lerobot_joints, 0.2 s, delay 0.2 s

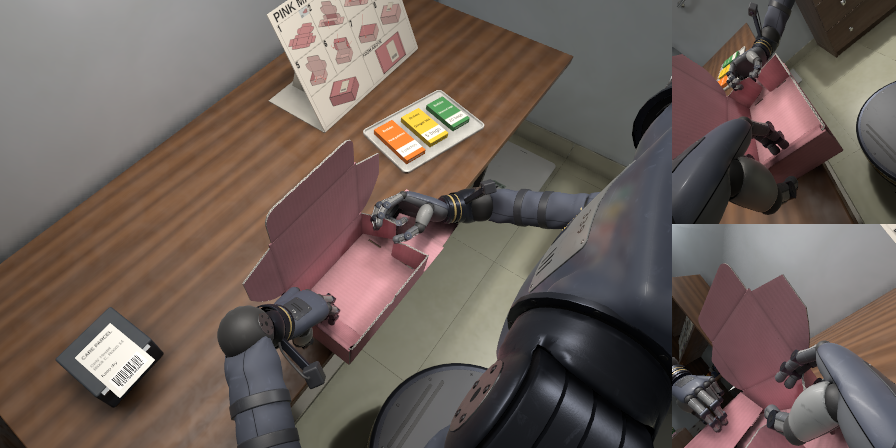R joints -11 20 -13 78 140 -56 -56, 390 -108 854, 2 100 -6, 95 0 30, 30, tips 19 28 123, 24 73 125, 7 73 125, -10 41 64, -21 39 58. L joints 8 37 -29 109 67 -75 -57, 373 145 847, 0 0 -100, -1 100 0, 38, tips 15 -35 123, 23 -88 125, 7 -88 125, -10 -40 64, -21 -40 57. Torso joints 789. Base. Camera 136 355 1648, 36 -43 -83, -78 -63 -2
{"right_j1.pos": -11.5, "right_j2.pos": 20.2, "right_j3.pos": -12.7, "right_j4.pos": 77.6, "right_j5.pos": 140.3, "right_j6.pos": -55.9, "right_j7.pos": -56.3, "right_grip.pos": 31, "right_thumb_x.pos": 19.4, "right_thumb_y.pos": 27.8, "right_thumb_z.pos": 122.8, "right_index_x.pos": 23.7, "right_index_y.pos": 72.7, "right_index_z.pos": 125.2, "right_middle_x.pos": 7.2, "right_middle_y.pos": 72.8, "right_middle_z.pos": 124.9, "right_ring_x.pos": -9.5, "right_ring_y.pos": 40.9, "right_ring_z.pos": 63.9, "right_little_x.pos": -20.9, "right_little_y.pos": 39.1, "right_little_z.pos": 57.9, "left_j1.pos": 8.1, "left_j2.pos": 37.2, "left_j3.pos": -29.1, "left_j4.pos": 109.5, "left_j5.pos": 67.1, "left_j6.pos": -74.6, "left_j7.pos": -57.4, "left_grip.pos": 39, "left_thumb_x.pos": 15.4, "left_thumb_y.pos": -35.4, "left_thumb_z.pos": 122.8, "left_index_x.pos": 23.3, "left_index_y.pos": -87.9, "left_index_z.pos": 125.0, "left_middle_x.pos": 6.7, "left_middle_y.pos": -88.4, "left_middle_z.pos": 125.4, "left_ring_x.pos": -9.8, "left_ring_y.pos": -40.1, "left_ring_z.pos": 63.6, "left_little_x.pos": -21.4, "left_little_y.pos": -39.6, "left_little_z.pos": 57.1, "t1.pos": 788.6, "forward.pos": 0.0, "left.pos": 0.0, "turn_left.pos": 0.0}

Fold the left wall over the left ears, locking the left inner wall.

{"right_j1.pos": -11.5, "right_j2.pos": 20.2, "right_j3.pos": -12.8, "right_j4.pos": 77.2, "right_j5.pos": 140.2, "right_j6.pos": -55.8, "right_j7.pos": -56.2, "right_grip.pos": 38, "right_thumb_x.pos": 14.6, "right_thumb_y.pos": 21.3, "right_thumb_z.pos": 123.7, "right_index_x.pos": 23.7, "right_index_y.pos": 72.0, "right_index_z.pos": 125.3, "right_middle_x.pos": 5.9, "right_middle_y.pos": 72.7, "right_middle_z.pos": 124.9, "right_ring_x.pos": -9.6, "right_ring_y.pos": 41.0, "right_ring_z.pos": 64.1, "right_little_x.pos": -20.6, "right_little_y.pos": 39.1, "right_little_z.pos": 58.0, "left_j1.pos": 8.3, "left_j2.pos": 37.4, "left_j3.pos": -29.0, "left_j4.pos": 109.5, "left_j5.pos": 67.3, "left_j6.pos": -75.0, "left_j7.pos": -57.3, "left_grip.pos": 35, "left_thumb_x.pos": 15.2, "left_thumb_y.pos": -35.1, "left_thumb_z.pos": 122.4, "left_index_x.pos": 23.1, "left_index_y.pos": -84.8, "left_index_z.pos": 125.1, "left_middle_x.pos": 6.6, "left_middle_y.pos": -85.0, "left_middle_z.pos": 125.2, "left_ring_x.pos": -9.9, "left_ring_y.pos": -40.2, "left_ring_z.pos": 63.5, "left_little_x.pos": -21.2, "left_little_y.pos": -39.6, "left_little_z.pos": 56.9, "t1.pos": 788.2, "forward.pos": 0.0, "left.pos": 0.0, "turn_left.pos": 0.0}
